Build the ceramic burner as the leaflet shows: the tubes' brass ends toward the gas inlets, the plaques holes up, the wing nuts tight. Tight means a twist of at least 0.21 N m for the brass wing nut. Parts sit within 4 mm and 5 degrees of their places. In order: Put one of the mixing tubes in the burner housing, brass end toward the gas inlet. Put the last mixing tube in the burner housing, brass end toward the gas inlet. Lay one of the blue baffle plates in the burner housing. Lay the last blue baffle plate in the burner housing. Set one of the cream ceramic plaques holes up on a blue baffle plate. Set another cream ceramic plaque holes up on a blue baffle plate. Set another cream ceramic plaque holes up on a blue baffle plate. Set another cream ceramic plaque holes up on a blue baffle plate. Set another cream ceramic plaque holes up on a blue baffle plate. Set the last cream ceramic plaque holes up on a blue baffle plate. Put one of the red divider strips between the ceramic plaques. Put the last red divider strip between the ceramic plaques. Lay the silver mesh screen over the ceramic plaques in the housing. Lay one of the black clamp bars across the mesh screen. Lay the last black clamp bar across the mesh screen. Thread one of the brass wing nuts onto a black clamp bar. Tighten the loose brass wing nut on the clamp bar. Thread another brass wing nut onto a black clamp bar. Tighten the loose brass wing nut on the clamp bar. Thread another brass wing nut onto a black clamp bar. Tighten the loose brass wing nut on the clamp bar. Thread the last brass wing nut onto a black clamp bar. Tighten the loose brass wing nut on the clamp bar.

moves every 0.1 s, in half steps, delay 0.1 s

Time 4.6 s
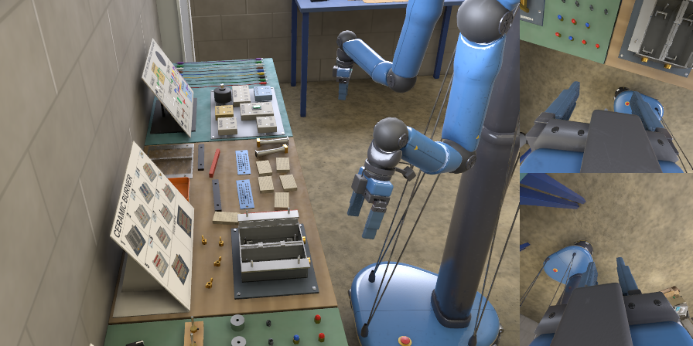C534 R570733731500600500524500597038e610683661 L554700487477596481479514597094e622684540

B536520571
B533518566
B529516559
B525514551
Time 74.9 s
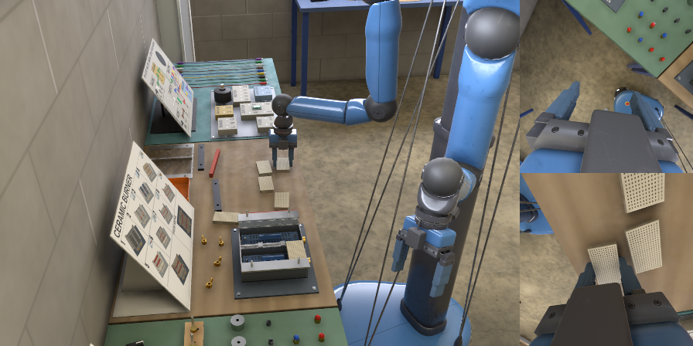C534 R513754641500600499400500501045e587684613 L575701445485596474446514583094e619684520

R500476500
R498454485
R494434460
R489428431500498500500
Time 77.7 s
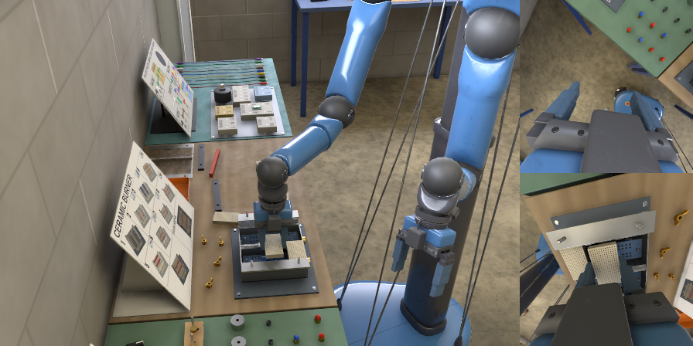C534 R502733511500600500400500492045e548670577 L575700445485596474446514583094e619684520

hold
hold
hold
hold
R499502503497502499500
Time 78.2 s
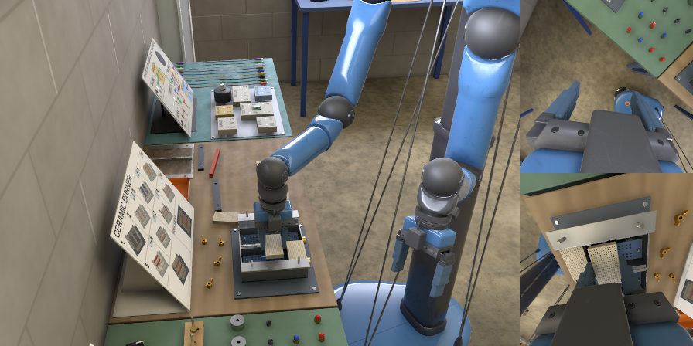C534 R502733511500600500400500492045e548670577 L575701445485596474446514583094e619684520

R499504503496502500500
R499508503
R500508500
R499508498
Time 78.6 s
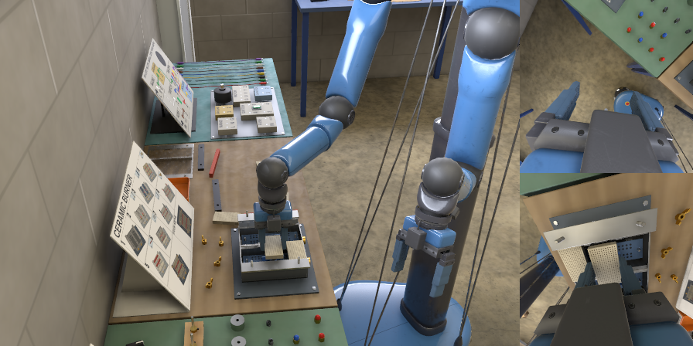C534 R502735512500600498400500493045e548671578 L575701445485596474446514583094e619684520

R500510500
R500510500
R500510500
R500508500
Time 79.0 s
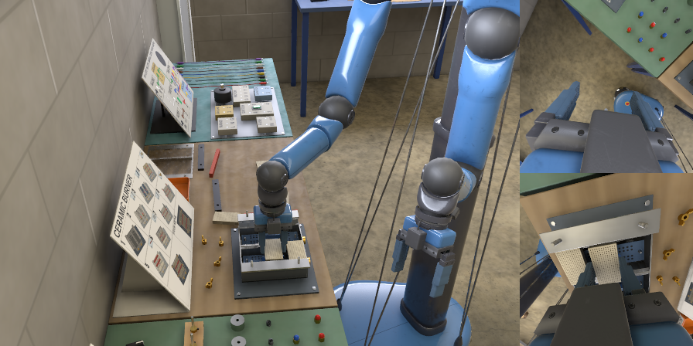C534 R502737512500600498400500493045e548670578 L575701445485596474446514583094e619684520

R501510502
R500510500
R500508500
R500506500
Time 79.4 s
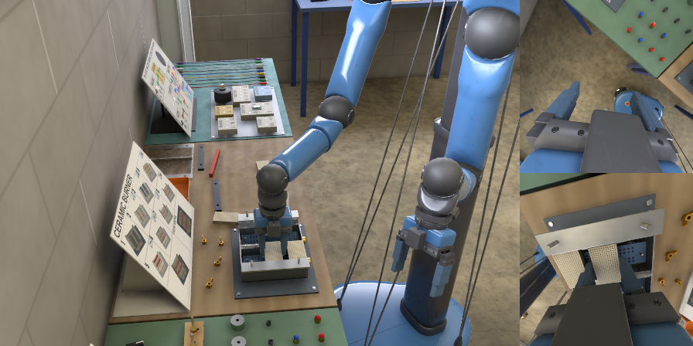C534 R502740512500600498400500493045e548670577 L575701445485596474446514583094e619684520

hold
R501504502
R501504502497500499510
R501504502497500499505
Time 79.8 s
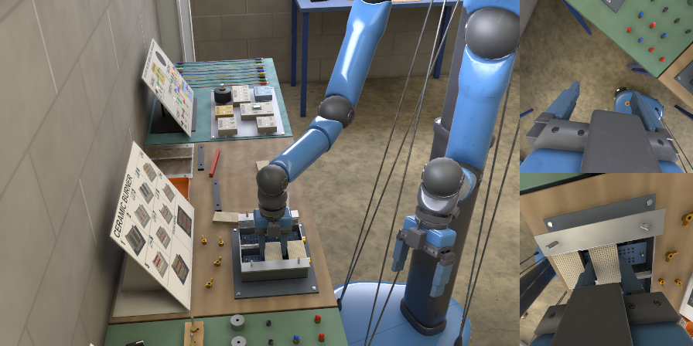C534 R502740512500600498400500493045e548670577 L575701445485596474446514583094e619684520

hold
R501506502500500500500
R500504500
hold
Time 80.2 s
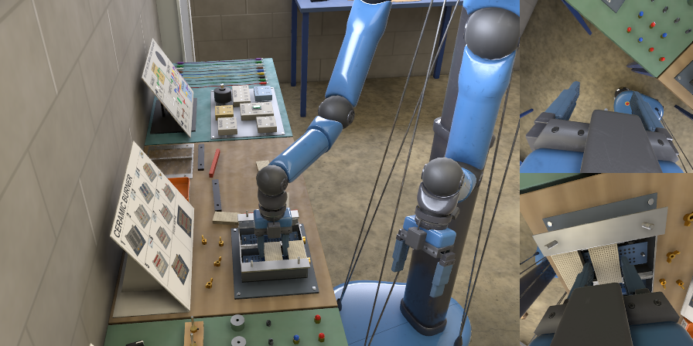C534 R502741512500600498400500492050e548670577 L575701445485596474446514583094e619684520

hold
hold
R501486502
R500468504500500500512
R499446514
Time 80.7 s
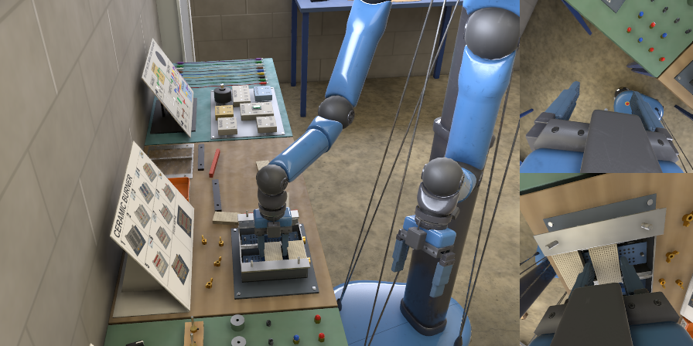C534 R502739512500600498400500492050e548670578 L575701445485596474446514583094e619684520

R496432534500502500500
R493442570502504499500
R493462602502504499500
R493484619502504499500
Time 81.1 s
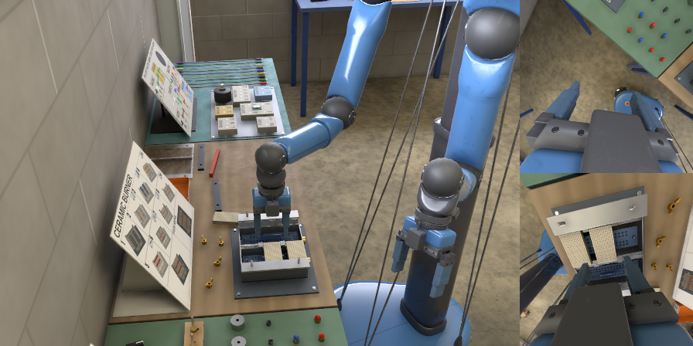C534 R501726520500600498400500494062e550674584 L575701445485596475446514583094e619684520

R495500622502506499500
R500510619503506501500
R507520620503504501500
R515528618503504501500
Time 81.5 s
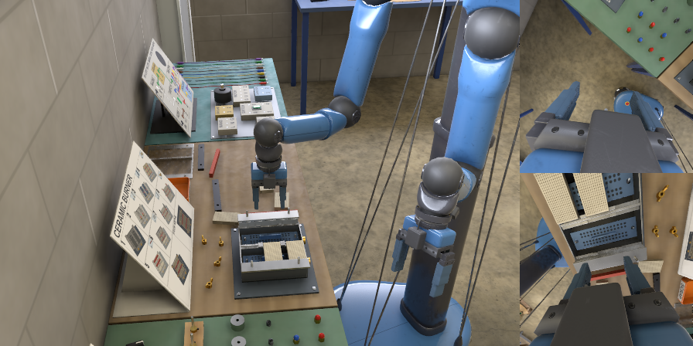C534 R500725546500600498400500498062e558681601 L575700445485596474446514583094e619684520

R522536614502506499500
R528544608502506499500
R531552602503504501500
R529556589503504501500
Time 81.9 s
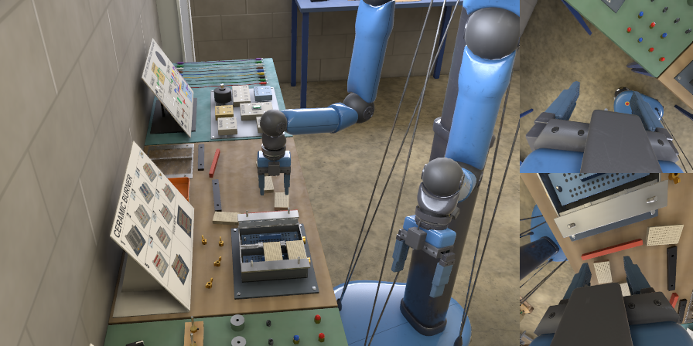C534 R505733571500600499400500502062e572684615 L575701445485596474446514583094e619684520

R524556571503504501500
R515546544
R506532519500502500500
R501516506
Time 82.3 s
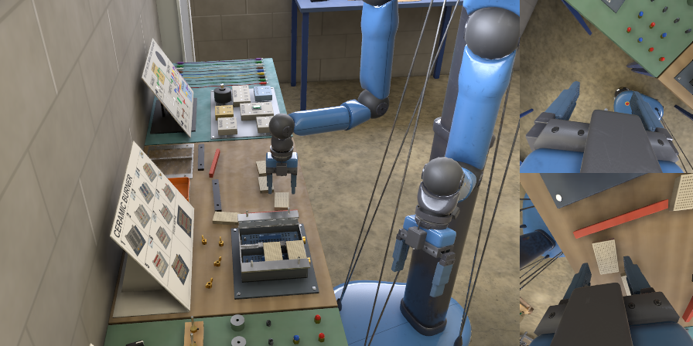C534 R510744587500600500400500504062e583684620 L575700445485596474446514583094e619684520

hold
hold
hold
hold
R499510498
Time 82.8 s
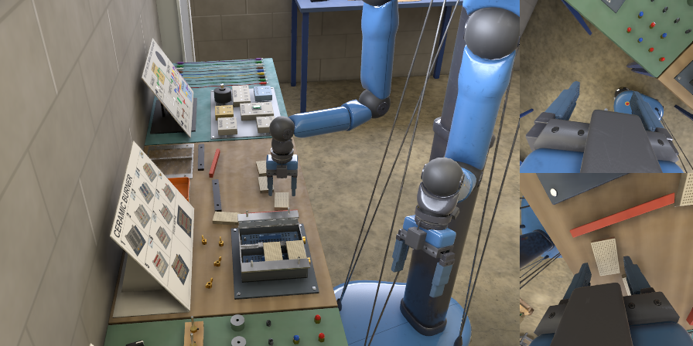C534 R510747588500600499400500505062e583684621 L575701445485596474446514583094e619684520

R498520497
R499524498503500501500
R500526500
R500522500500500500500
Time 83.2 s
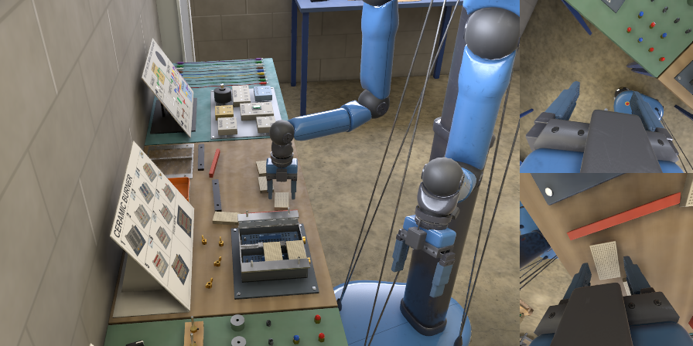C534 R510750587500600500400500505062e583684620 L575701445485596474446514583094e619684520

R500514500
R500506500
hold
hold
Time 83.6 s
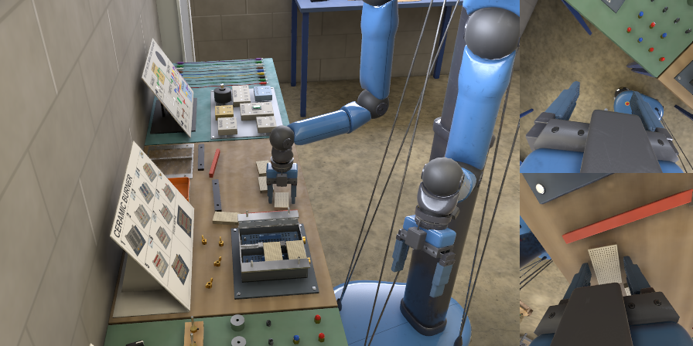C534 R510754587500600500400500505062e582684620 L575701445485596474446514583094e619684520

R500500500500500500460
R500500500500500500460
R500500500500500500460
R500498500500500500460
R500498500500500500490
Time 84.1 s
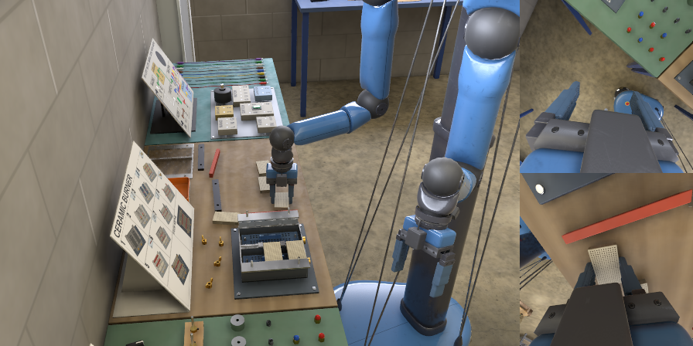C534 R510754587500600500400500505045e582684620 L575701445485596474446514583094e619684520

R500500500500500500490
R500498500500500500490
R500486500
R500470500
R500444496500498500500
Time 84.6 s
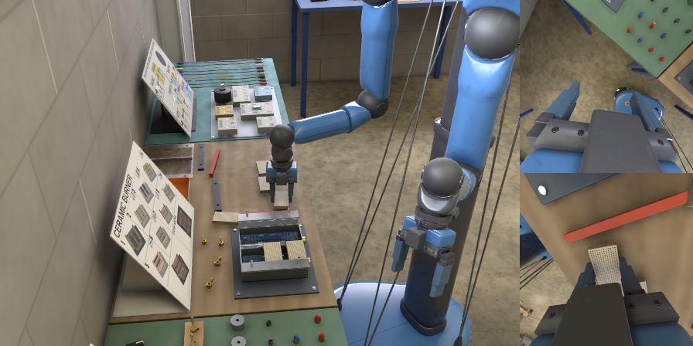C534 R510752587500600500400500505045e582684620 L575701445485596474446514583094e619684520

R495422487
R481412467500498500500
R468416442499496498500
R458434420501494497500
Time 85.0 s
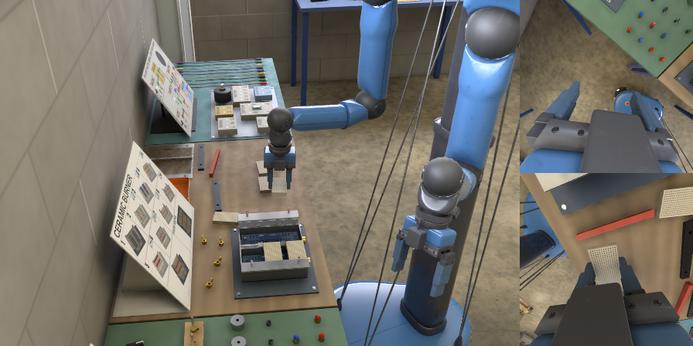C534 R507735582499600500400499503045e580684619 L575700445485596474446514583094e619684520

R452452405
R452466398500496500500
R455476395498494501500
R461482393
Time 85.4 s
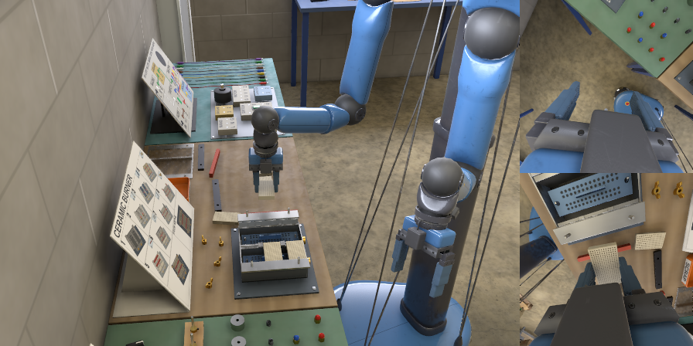C534 R496724558500600501400500499045e558682604 L575701445485596474446514583094e619684520

R468486390498496501500
R476490387498496501500
R480494385498496501500
R483504383498494501500
